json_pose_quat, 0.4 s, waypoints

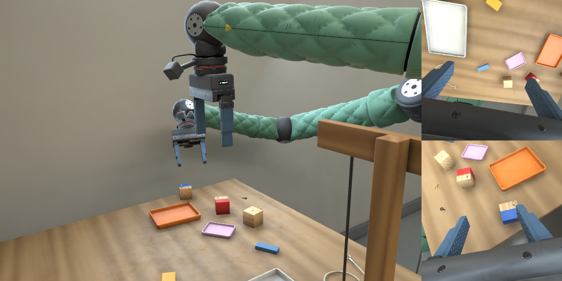R 782 -551 113, 19 70 -69, 96 -28 -2, 73. L 887 -156 303, 0 0 -100, 0 -100 0, 110. Camera 1170 443 467, -41 -88 -26, -90 43 -5
{"right": {"position": [0.782, -0.551, 0.113], "rotation": [0.244, -0.737, -0.549, -0.309], "gripper": 0.073}, "left": {"position": [0.887, -0.156, 0.303], "rotation": [0.001, -1.000, 0.000, 0.000], "gripper": 0.110}}

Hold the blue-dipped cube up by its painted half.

{"right": {"position": [0.806, -0.580, 0.090], "rotation": [0.256, -0.722, -0.549, -0.335], "gripper": 0.070}, "left": {"position": [0.887, -0.157, 0.302], "rotation": [0.000, -1.000, 0.000, 0.000]}}
